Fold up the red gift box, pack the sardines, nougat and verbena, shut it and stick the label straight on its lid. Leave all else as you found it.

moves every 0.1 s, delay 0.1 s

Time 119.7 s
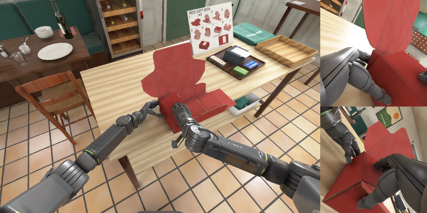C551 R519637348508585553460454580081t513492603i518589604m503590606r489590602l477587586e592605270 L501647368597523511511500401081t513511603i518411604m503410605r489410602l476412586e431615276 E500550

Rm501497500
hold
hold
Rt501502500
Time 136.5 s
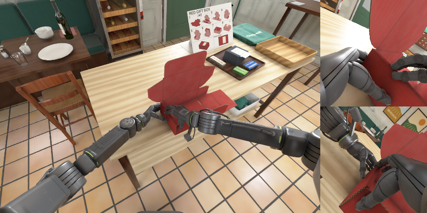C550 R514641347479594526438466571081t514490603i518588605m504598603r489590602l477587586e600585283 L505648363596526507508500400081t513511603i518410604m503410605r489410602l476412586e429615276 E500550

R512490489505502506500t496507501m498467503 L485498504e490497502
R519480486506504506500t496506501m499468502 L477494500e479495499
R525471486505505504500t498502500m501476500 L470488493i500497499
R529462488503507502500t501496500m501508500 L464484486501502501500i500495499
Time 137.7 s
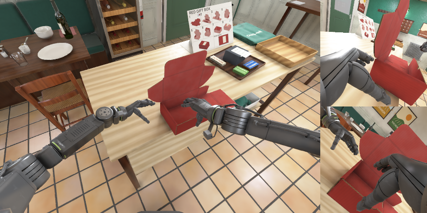C551 R530622340481594529449466579081t512490603i518588605m503589606r489590602l477587586e614575270 L488637355586548485473518406081t513511603i518413605m503410605r489410602l476412586e407603278 E500550

R505493499492501494500 L501481491519532522500
R505493498492502494500 L501481490519532522500
R507493499492501494500 L503482492519531523500
R510494500491498494500 L509484494519528525500i500497499
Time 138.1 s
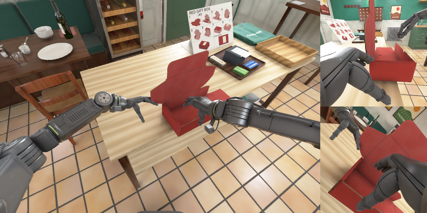C551 R532619339488597519448477582081t512490603i518588605m503589606r489590602l477587586e614570273 L487632351560574470434526430081t513511603i518413605m503411605r489410602l476412586e407592288 E500550

R516498503490494493500 L519487498519523527500
R524501507490489491500e501480506 L531491504520516530500
R532505511489485490500e501479506 L542494509521509532500
R538507514489481490500 L552497514523503534500
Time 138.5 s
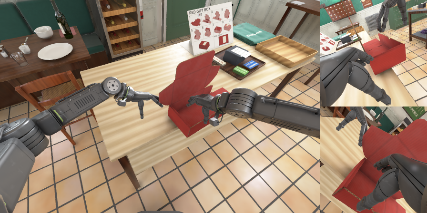C551 R537619340494599509443489581081t512490603i518588605m503589606r489590602l477587586e614567275 L491629351532591475414517452081t513511603i518411604m503411605r489410602l476412586e410585295 E500550

R534506513490482492500 L549498514521500530500
R522503508493487495500 L534498510515499520500
R510500503 Le520488511
hold
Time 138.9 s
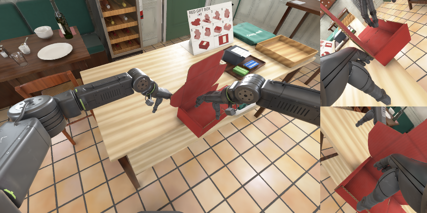C551 R547621344503600497428504569081t512490603i518588605m503589606r489590602l477587586e613562276 L505629356499600496410498456081t512511603i518411604m503411605r489410602l476412586e423576305 E500550

hold
hold
hold
R500500499
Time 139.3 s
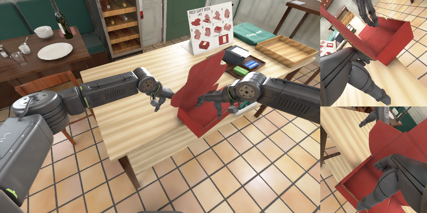C551 R549621344504600496426505568081t512490603i518588605m503589606r489590602l477587586e614561276 L506629356497600499410496456081t512511603i518410604m503411605r489410602l476412586e425575306 E500550

hold
hold
hold
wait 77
L494501498
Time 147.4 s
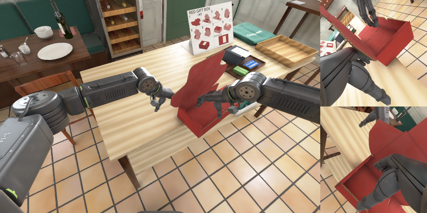C551 R549621344504600496427505568081t512490603i518588605m503589606r489590602l477587586e613561276 L506629356497600499410496456081t512511603i518410604m503411605r489410602l476412586e425575306 E500550

R499500499501500500500 L488502497
R501501500503501502500 L482502495
R503503500505503504500 L480501493
R508506501509505508500 L477500488
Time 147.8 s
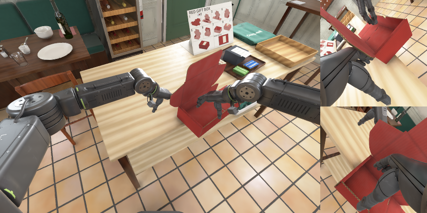C551 R549622344502600499427503568081t512490603i518588605m503589606r489590602l477587586e614562275 L502630355497600499410497456081t512511603i518410604m503411605r489410602l476412586e421575304 E500550

R511510502512507512500 L476499484
R515512503515509514500 L474498482
R515514503517509515500 L474498481
R514517503517509515500 L476497482499500499500
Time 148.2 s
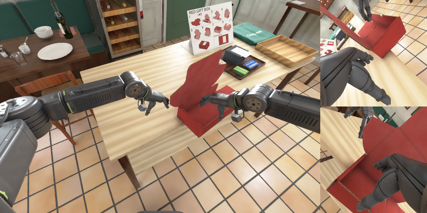C551 R553625346489598514435482574081t512490603i518588605m503589606r489590602l477587586e618564268 L494629351497600499410497456081t512511603i518410604m503411605r489410602l476412586e412575301 E500550

R512520502517508515500 L478497483499499498500
R510527501516506514500 L483495487498499497500
R506533499515503513500 L487495490498498496500
R504540498514501512500 L492493494498498494500
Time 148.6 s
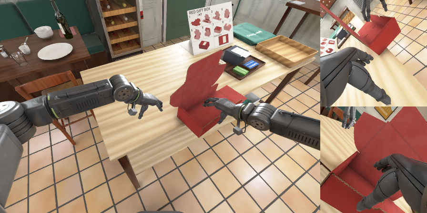C551 R556633348475591533445459573081t512490603i518588605m503589606r489590602l477587586e619572262 L488628346500600498411499455081t512511603i518410604m503411605r489410602l476412586e405575297 E500550

R502542497513501510500 L494493497498497493500
R502533497509501507500 L497494498
hold
hold
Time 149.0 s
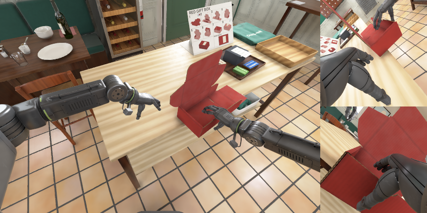C551 R556644348468585542449447568081t512490603i518588605m503589606r489590602l477587586e616582259 L487627346505600496412503452081t512511603i518410604m503411605r489410602l476412586e403575295 E500550

L499499499500500499500
hold
hold
hold
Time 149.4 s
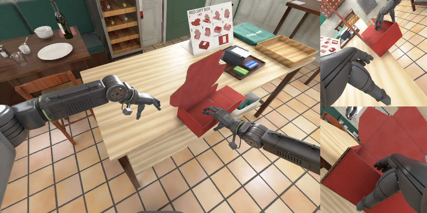C551 R557645348467584543450446567081t512490603i518588605m503589606r489590602l477587586e616583258 L487626346506600496412504452081t512511603i518410604m503411605r489410602l476412586e402575295 E500550

hold
hold
R498499498
hold
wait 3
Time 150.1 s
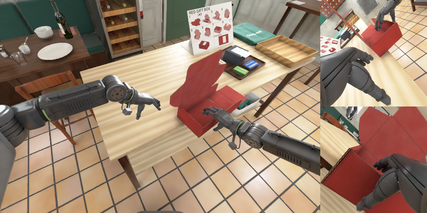C551 R556644348467584543450446567081t512490603i518588605m503589606r489590602l477587586e616584258 L487626346506600496412504452081t512511603i518410604m503411605r489410602l476412586e402575295 E500550

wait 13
R497499504
R494499509
R491499512
R491499513
R491499514
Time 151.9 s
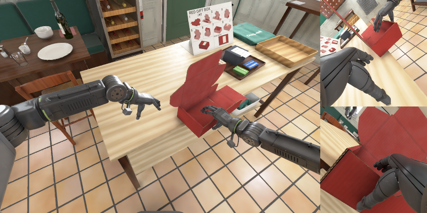C551 R555645350467584543450446567081t512490603i518588605m503589606r489590602l477587586e614584260 L487626346506600496412504452081t512511603i518410604m503411605r489410602l476412586e402575295 E500550

R491498514501500500500
R491499514
R491498514
hold
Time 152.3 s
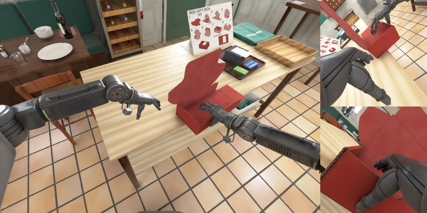C551 R552644355467584544450446567081t513489603i518588605m503589606r489590602l477587586e612585264 L487626346506600496412504452081t512511603i518410604m503411605r489410602l476412586e402575295 E500550

R496499505
hold
hold
Rt500501500
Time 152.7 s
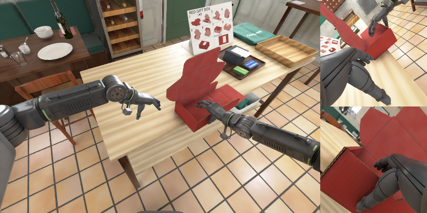C551 R551644357467584544450445567081t513489603i518588605m503589606r489590602l477587586e611586267 L487626346506600496412504452081t512511603i518410604m503411605r489410602l476412586e402575295 E500550

hold
Rt500501500
hold
hold
hold
Rt500500501
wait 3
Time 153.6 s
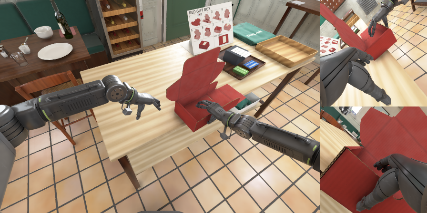C551 R551644357467584544450445567081t513489603i518588605m503589606r489590602l477587586e611586267 L487626346506600496412504452081t512511603i518410604m503411605r489410602l476412586e402575295 E500550

R499499500
R496499504
R493499510
R491499514
R491498514
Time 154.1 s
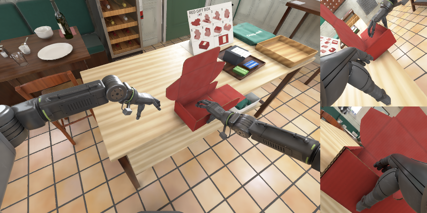C551 R550644359467584544450445567081t513489603i518588605m503589606r489590602l477587586e610586268 L487626346506600496412504452081t512511603i518410604m503411605r489410602l476412586e402575295 E500550

R496491505
R502482494t499500500
R505467489
R505456487499500499500
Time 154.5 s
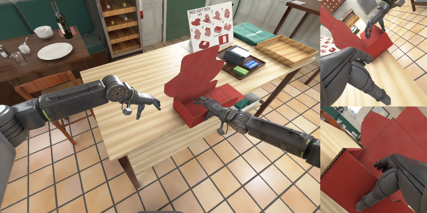C551 R549642361467584544450445567081t513489603i518588605m503589606r489590602l477587586e609585270 L487626346506600496412504452081t512511603i518410604m503411605r489410602l476412586e402575295 E500550

R505453487496498497500
R504458486493497494500
R505469483488495490500
R507480480485494486500e505426520
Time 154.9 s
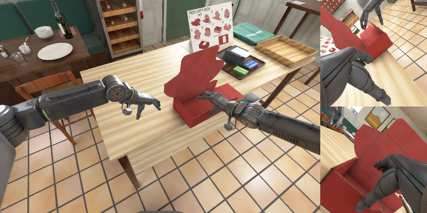C551 R551627357470587540446451568081t512489603i518588605m503589606r489590602l477587586e616570269 L487626346506600496412504452081t512511603i518410604m503411605r489410602l476412586e402575295 E500550

R512487477481494483500e498423521 Le501501500
R515490474479493480500e496439514 Le501497502
R515490472476492478500e498460506
R512490469475490478500e498478503
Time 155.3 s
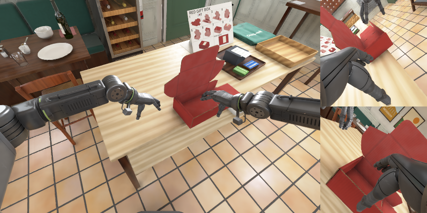C551 R555624350485597520435475572081t512489603i518588605m503589606r489590602l477587586e617550273 L487626346507600496412504452081t512511603i518410604m503411605r489410602l476412586e402575295 E500550

R509491473479491481500e497488504
R505494482486494488500
hold
hold
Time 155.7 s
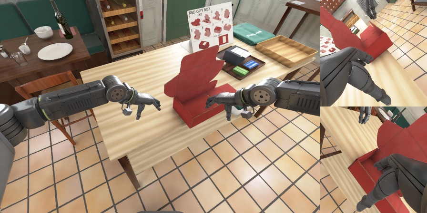C551 R558622342502600499427502568081t512489603i518588605m503590606r489590602l477587586e616547273 L487627346506600496412504452081t512511603i518410604m503411605r489410602l476412586e402574295 E500550

hold
R500499499
L503500499t500497501i500503501m500503500r500503500l500502501
L519501499501499503500t500495502i500505502m500505500r500505500l500504502
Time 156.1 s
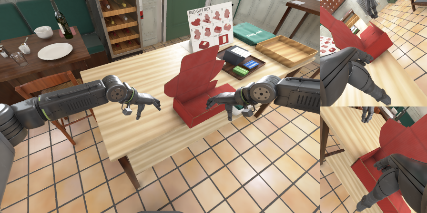C551 R558621341504600497426505568081t512489603i518588605m503590606r489590602l477587586e616547273 L487626346506600496412504452081t513511603i518411604m503411605r489411602l476413586e402574295 E500550

L537501500503498505500l500503502
L552502507503498506500t500496501i500505501m500505500r500504500l500501501
L559502514503499505500t500495500i500503500m500504500r500504500
L560503524502499504500i500501499l500503501
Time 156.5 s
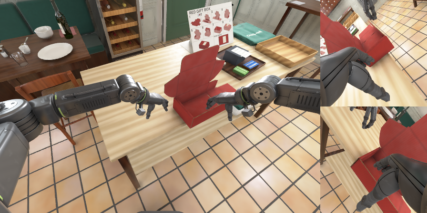C551 R558621341504600497426505568081t512489603i518588605m503590606r489590602l477587586e616547274 L498627347502600498413500451076t513505605i518418606m503416605r489416602l476416588e410575300 E500550

L560503532501500503500i500498499m500502500
L559503536500500503500i500497498
L556503536i500496498
L541502526t500496501i500494499m500501500
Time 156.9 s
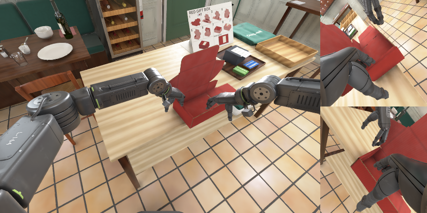C551 R558621341504600497426505568081t512489603i518588605m503590606r489590602l477587586e616547273 L520629358497600497413496451069t513502604i517421607m503419605r490418602l477421590e438576308 E500550

Lt500501500i500494498l500497499
Lt500501500i500498499
Li500501499
Li500503500
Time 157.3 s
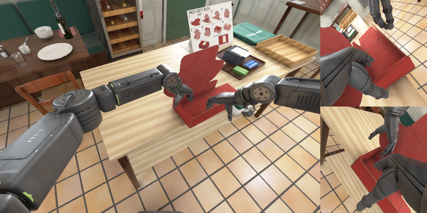C551 R558621341503600497426505568081t512489603i518588605m503590606r489590602l477587586e615547273 L525629362497600498413496451071t513502605i517417606m503420605r490418602l477419589e446575308 E500550

Lm500499500
hold
L500501499t500497500i500502500m500503500r500502500l500502501
L499512499t500492500i500507500m500509500r500508500l500507503
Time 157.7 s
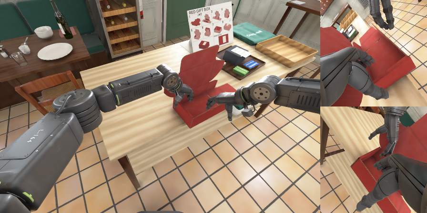C551 R558621341503600497426505568081t512489603i518588605m503590606r489590602l477587586e616547273 L526629362497600498413497451070t513502605i517419606m503419605r490418602l477418589e446575308 E500550

L499526500t500488500i500511500m500512500r500512500l500511503e509509496
L499536500t500489500i500510500m500512500r500512500l500511502
L500540501t500496500i500509500m500505500r500505500l500505500
L500541500t500497500i500504500m500504500r500505500l500503499
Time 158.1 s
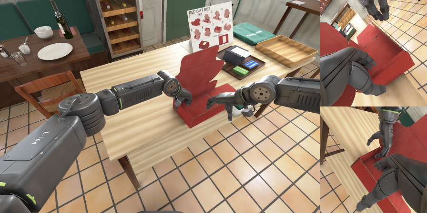C551 R558621341504600497426505568081t512489603i518588605m503590606r489590602l477587586e616547273 L526639363497600498413497451046t513490605i517431606m503432605r490431602l477431592e449579307 E500550

L500541500t500501500i500499500m500501500
L499536500t500490499i500503499m500504499l500502500
L499529500t500499500i500502500m500501500
L499521499t500495500i500503500m500502500
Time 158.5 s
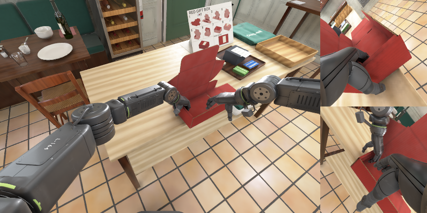C551 R558621341504600497426505568081t512489603i518588605m503590606r489590602l477587586e616547273 L526650363497600498413497451040t513486604i517434605m503435605r490434602l477432591e454584304 E500550

L499515498t500502500m500499500
L499511499
L499511498t500501500
L498513498i500499500
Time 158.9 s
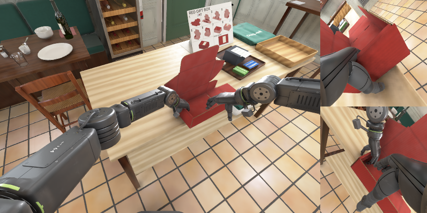C551 R558621341504600497426505568081t512489603i518588605m503590606r489590602l477587586e616547274 L526655364497600499413497451039t513487604i517435606m503434605r490434602l477433592e458586303 E500550

L498515498
L498515497
hold
hold
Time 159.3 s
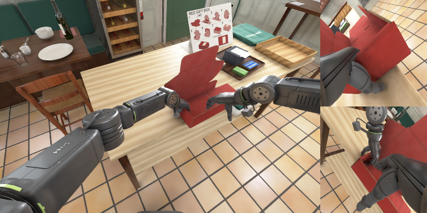C550 R558621342504600497426505568081t512489603i518588605m503590606r489590602l477587586e616547275 L527656365497600501413498451040t513487605i517435606m503434605r490434602l476433592e461587303 E500550

hold
hold
L497494497
L498473496i501500500
L499454497e472478515
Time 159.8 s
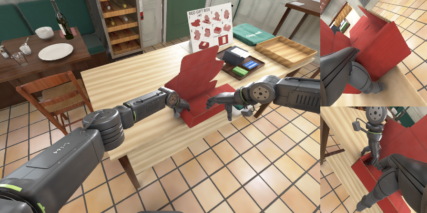C550 R558621342504600497426505568081t512489603i518588605m503590606r489590602l477587586e616547275 L527655365497600501413498451040t513487605i517435606m503434605r490434602l476433592e460587303 E500550

L500438496
L498436492
L496440486500498499500i499500500
L492453473500495499500
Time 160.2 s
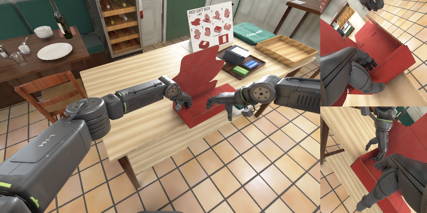C551 R558621341504600497426505568081t512489603i518588605m503590606r489590602l477587586e616547273 L527640363497600499413497451040t513487605i518435605m503434605r490434602l477433592e450579306 E500550

L486466461500492498500
L473478454501490498500
L458486455501489497500
L440491464501489498500e431498484
